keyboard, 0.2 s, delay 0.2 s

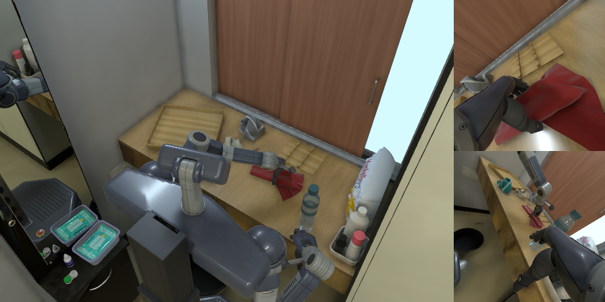R 233 1303 758, -3 98 21, -11 -21 97, 96, tips 15 -12 123, 21 105 125, 4 106 125, -13 107 122, -28 104 102. L 216 1422 1224, 0 100 1, -45 1 -90, 80, tips 15 -2 125, 21 -98 126, 4 -95 125, -12 -94 122, -27 -92 108. Base. Camera 2235, -1 72 70, 100 1 0

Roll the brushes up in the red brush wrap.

L> s1 x7 thumb 0 -1 0 index 0 1 0 ring 0 1 0 little 1 1 1
